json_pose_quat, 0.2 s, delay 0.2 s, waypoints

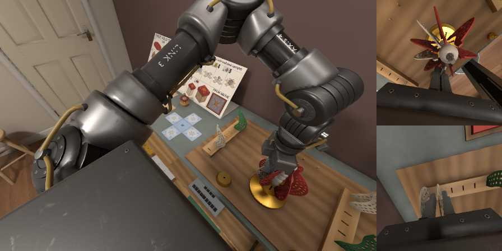R 619 -260 115, 0 0 -100, -100 4 0, 16. L 444 42 162, 0 0 -100, -88 -47 0, 1. Base. Camera 105 58 594, 48 50 -72, 72 -69 0
{"right": {"position": [0.619, -0.260, 0.115], "rotation": [0.001, -0.694, 0.720, -0.001], "gripper": 0.016}, "left": {"position": [0.444, 0.042, 0.162], "rotation": [0.000, 0.857, -0.516, 0.002], "gripper": 0.001}, "base": [0.000, 0.000, 0.000]}

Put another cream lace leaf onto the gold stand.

{"right": {"gripper": 0.000}, "left": {"position": [0.445, 0.042, 0.160], "rotation": [0.001, 0.857, -0.516, 0.002], "gripper": 0.016}, "base": [0.000, 0.000, 0.001]}
